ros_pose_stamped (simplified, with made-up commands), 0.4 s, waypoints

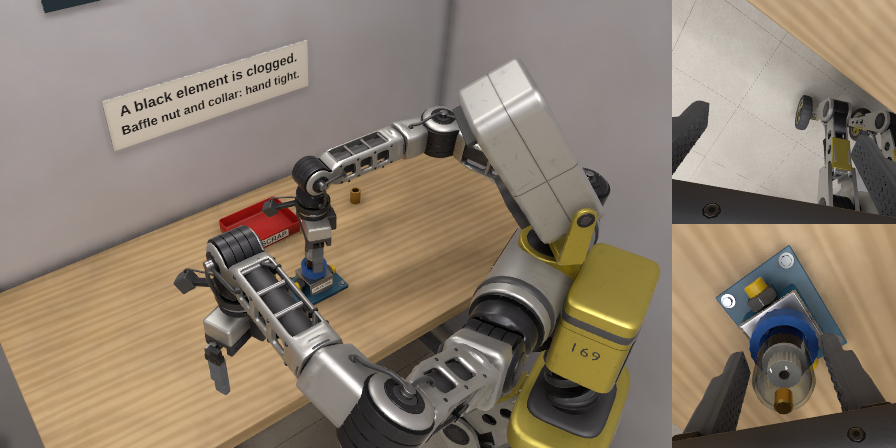R 492 13 92, 0 0 -100, 74 -67 0, 56. L 354 391 255, 0 0 -100, 0 -100 0, 110. Base. Camera -87 854 1047, 40 -65 -65, -85 -53 1
right_pose: {position: {x: 0.4917, y: 0.0133, z: 0.0919}, orientation: {x: -0.915, y: -0.404, z: 0.000, w: 0.001}}
right_gripper: {position: 0.0559}
left_pose: {position: {x: 0.3535, y: 0.3911, z: 0.2555}, orientation: {x: 1.000, y: 0.000, z: 0.000, w: 0.000}}
left_gripper: {position: 0.1100}
base: {forward: 0.0000, left: 0.0000, turn_left: 0.000}

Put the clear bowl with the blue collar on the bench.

right_pose: {position: {x: 0.4917, y: 0.0133, z: 0.0989}, orientation: {x: -0.916, y: -0.402, z: 0.001, w: 0.003}}
right_gripper: {position: 0.0329}
base: {forward: 0.0002, left: 0.0001, turn_left: 0.001}
